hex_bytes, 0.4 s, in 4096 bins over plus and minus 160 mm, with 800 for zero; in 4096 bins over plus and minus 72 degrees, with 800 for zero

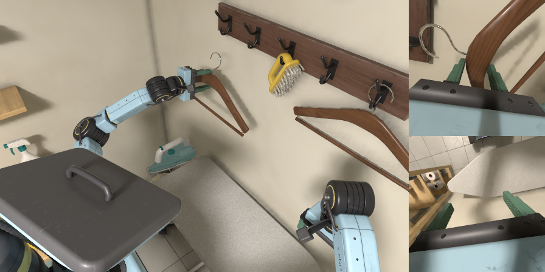R 270 668 327, 0 100 0, -60 0 80, 110. L 2 554 934, 79 18 59, -8 98 -18, 50. Camera 2048, -1 67 74, 100 2 0

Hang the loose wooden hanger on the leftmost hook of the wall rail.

8008008008008008000006794988E78EB80E803A2D
